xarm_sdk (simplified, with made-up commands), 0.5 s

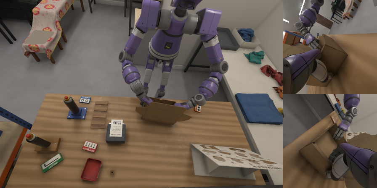R 492 -113 57, 38 -7 -92, 3 100 -7, 33, tips 14 28 122, 21 75 125, 4 77 124, -13 83 121. L 486 119 23, 47 -21 -86, 12 98 -17, 5, tips 13 -39 123, 21 -58 124, 4 -59 125, -13 -61 121. Base. Camera 922 -209 937, -54 5 -84, -9 99 12
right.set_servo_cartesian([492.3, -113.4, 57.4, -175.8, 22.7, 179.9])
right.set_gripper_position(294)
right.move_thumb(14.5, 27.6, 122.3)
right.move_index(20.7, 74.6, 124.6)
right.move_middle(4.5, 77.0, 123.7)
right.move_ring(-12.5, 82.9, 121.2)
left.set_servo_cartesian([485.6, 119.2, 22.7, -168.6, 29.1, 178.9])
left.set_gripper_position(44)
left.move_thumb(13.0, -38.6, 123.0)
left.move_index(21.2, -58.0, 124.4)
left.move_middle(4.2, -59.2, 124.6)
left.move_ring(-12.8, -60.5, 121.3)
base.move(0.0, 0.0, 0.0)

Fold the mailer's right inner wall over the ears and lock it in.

right.set_servo_cartesian([492.5, -110.1, 52.1, -178.2, 23.0, 179.9])
right.set_gripper_position(244)
right.move_thumb(16.3, 28.9, 122.7)
right.move_index(20.8, 74.6, 125.0)
right.move_middle(4.4, 71.8, 124.4)
right.move_ring(-12.5, 71.1, 121.3)
left.set_servo_cartesian([484.9, 117.5, 20.1, -168.4, 30.0, 178.8])
left.set_gripper_position(3)
left.move_thumb(11.8, -51.1, 118.2)
left.move_index(20.3, -51.6, 121.3)
left.move_middle(4.2, -55.8, 123.4)
left.move_ring(-12.0, -58.5, 120.8)
base.move(0.0, -0.1, 0.0)
